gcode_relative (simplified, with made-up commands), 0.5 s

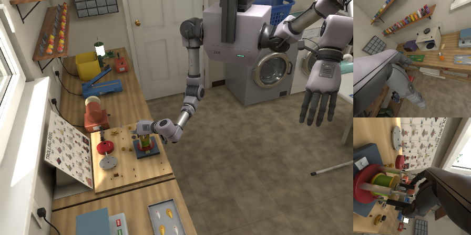R 376 -388 144, -60 -62 -50, 67 -73 10, 42, tips 15 7 125, 24 84 126, 5 45 63, -12 42 56, -28 40 51. L 592 425 635, 0 0 -100, -100 0 0, 96, tips 15 12 123, 26 -105 124, 5 -106 125, -16 -106 122, -40 -102 103. Base. Camera 1357 447 1127, -69 -42 -59, -48 88 -7

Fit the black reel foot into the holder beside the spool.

T1 G91 G1 X-1.4 Y-1.8 Z-17.7 A12.1 B-12.1 C-1.3 S28.3
T1 M100 (thumb) -0.8 -8.2 0.5
T1 M100 (index) 0.0 7.7 1.1
T1 M100 (middle) 0.0 0.0 2.7
T1 M100 (ring) -0.2 -0.2 1.8
T1 M100 (little) -0.5 0.1 0.9
